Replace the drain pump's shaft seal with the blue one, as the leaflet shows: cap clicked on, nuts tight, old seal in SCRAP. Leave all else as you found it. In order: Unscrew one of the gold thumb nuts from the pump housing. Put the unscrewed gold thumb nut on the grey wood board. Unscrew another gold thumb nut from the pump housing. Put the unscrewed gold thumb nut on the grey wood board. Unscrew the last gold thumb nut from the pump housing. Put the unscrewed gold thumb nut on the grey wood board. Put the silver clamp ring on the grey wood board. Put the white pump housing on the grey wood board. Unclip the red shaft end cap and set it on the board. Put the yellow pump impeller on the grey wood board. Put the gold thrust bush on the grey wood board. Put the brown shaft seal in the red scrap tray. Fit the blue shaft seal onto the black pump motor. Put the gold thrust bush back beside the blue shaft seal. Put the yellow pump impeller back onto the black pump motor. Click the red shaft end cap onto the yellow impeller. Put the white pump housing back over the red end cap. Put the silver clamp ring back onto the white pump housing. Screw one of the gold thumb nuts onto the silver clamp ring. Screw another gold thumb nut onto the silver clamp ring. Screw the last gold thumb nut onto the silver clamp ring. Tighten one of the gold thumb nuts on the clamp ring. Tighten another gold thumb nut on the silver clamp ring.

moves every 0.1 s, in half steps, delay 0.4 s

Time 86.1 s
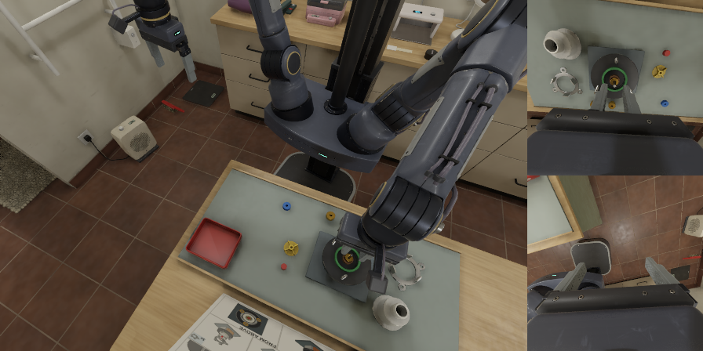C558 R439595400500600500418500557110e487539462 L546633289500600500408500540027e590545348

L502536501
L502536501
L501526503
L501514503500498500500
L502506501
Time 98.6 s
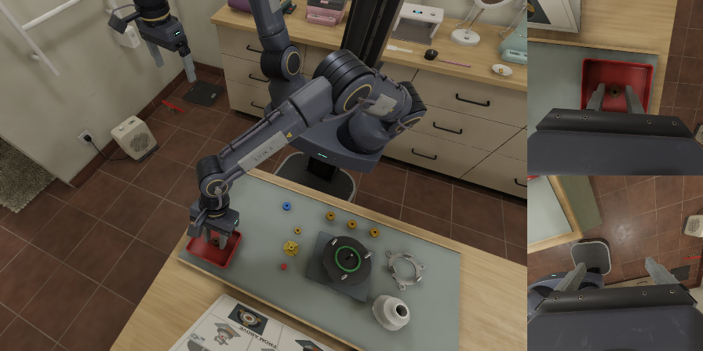C558 R439595400500600500418500557110e487539462 L464657303487594469408500540036e536570354

L502498501
L502496501
L502492501
L502482501
L503462502503500499500
L507440504505500499500
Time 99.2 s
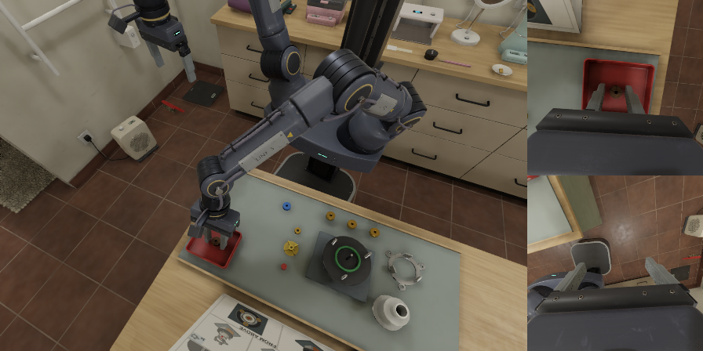C558 R439595400500600500418500557110e487539462 L464657303487594469408500540036e536570354

L517420510509500496500
L528408516512500495500
L548416526512500495500
L568436535512500495500
L585464545513500494500
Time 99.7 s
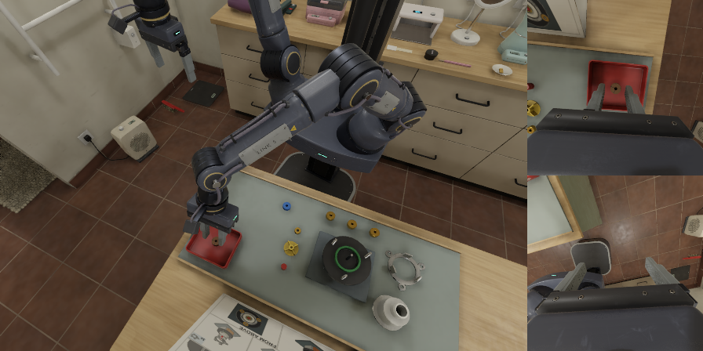C558 R439595400500600500418500557110e487539462 L466645303488595472408500540036e540566354

L592494549513500494500
L593518550513500494500
L593530550513500494500
L593540550513500494500
L590544548512500495500
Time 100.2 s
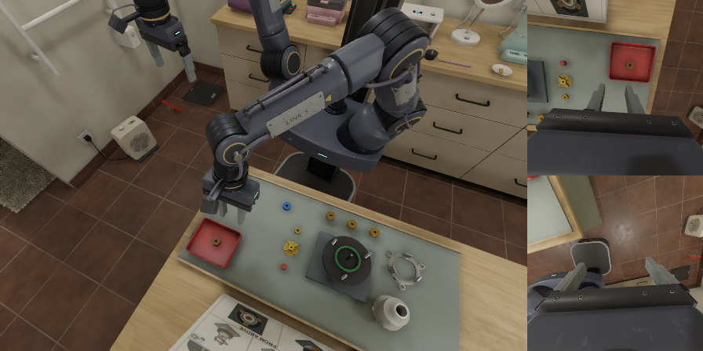C558 R439595400500600500418500557110e487539462 L483631313493598483408500540036e555552356

L579548544512500495500
L570552539512500495500
L553550529510500494500
L537548520507502495500
L519534511
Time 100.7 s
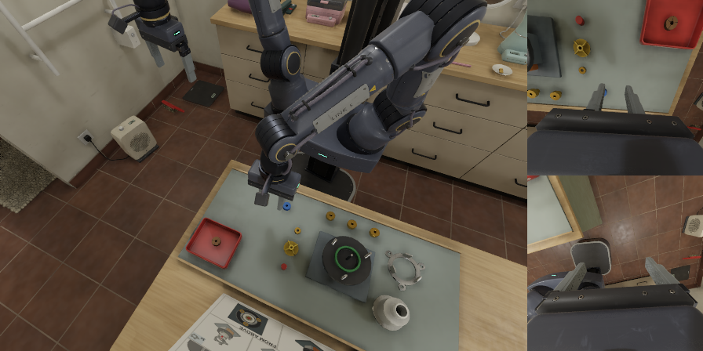C558 R439595400500600500418500557110e487539462 L506642325497600494408500540036e570545358

L509522505503500499500
L503510502
hold
hold
hold
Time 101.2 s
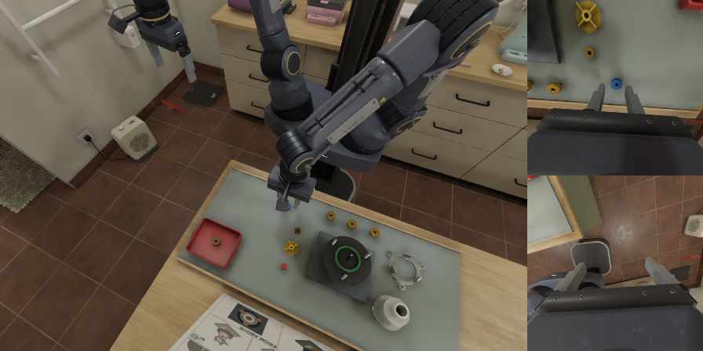C558 R439595400500600500418500557110e487539462 L515653330500600500409500540036e571545356

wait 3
L499512502
L496524502
L497526501
L500514500
L502506501
hold
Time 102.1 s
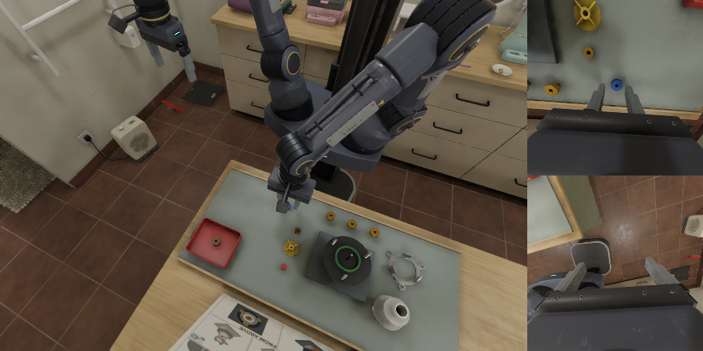C558 R439595400500600500418500557110e487539462 L514655330500600500409500540036e568547355

hold
L503498499500500500482
hold
hold
hold
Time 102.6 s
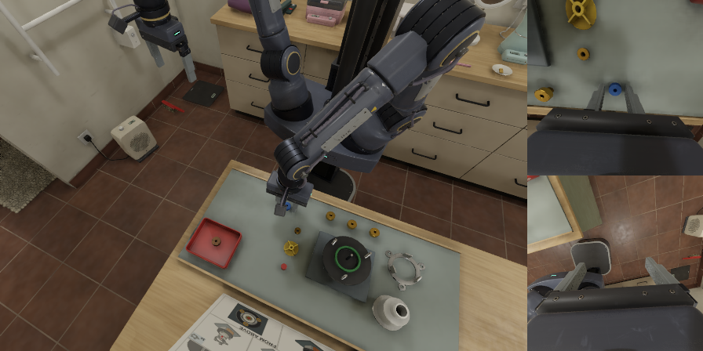C558 R439595400500600500418500557110e487539462 L514658330500600500409500540036e567547354

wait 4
L503488502
L503472502
L506448497
L513428487
L529420466
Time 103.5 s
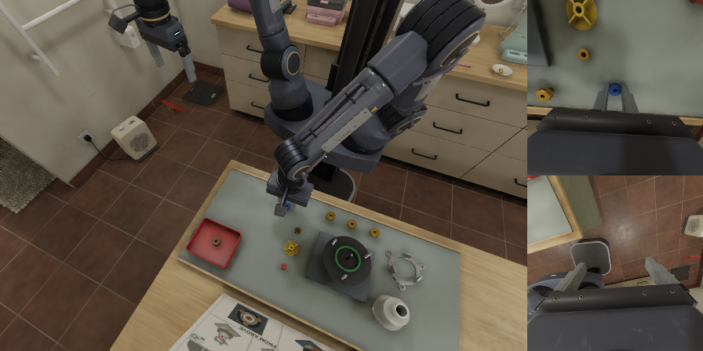C558 R439595400500600500418500557110e487539462 L514657330500600500409500540023e568547354

L545424447
L558434429
L564450422
L568466419
L570474416500498500500
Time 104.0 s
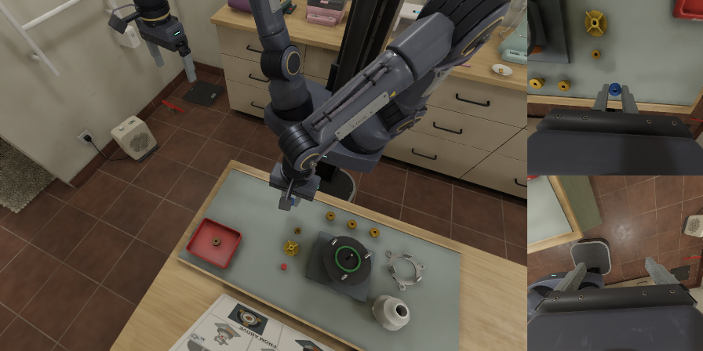C558 R439595400500600500418500557110e487539462 L518642325500600500409500540023e579543357

L569480418
L567486421
L558494432
L545502447
L528510468
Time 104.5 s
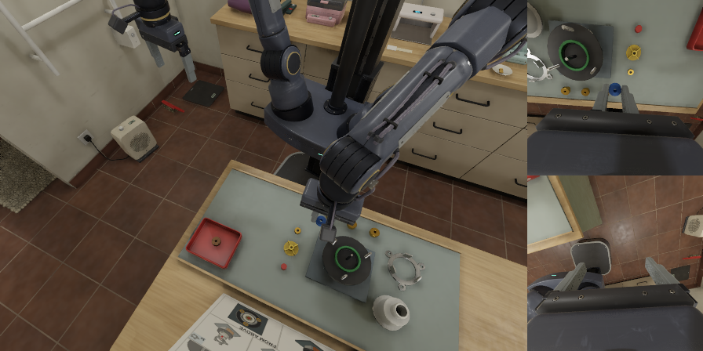C558 R439595400500600500418500557110e487539462 L535631304500600500408500540023e588543353

L515514483
L506508494
hold
hold
hold
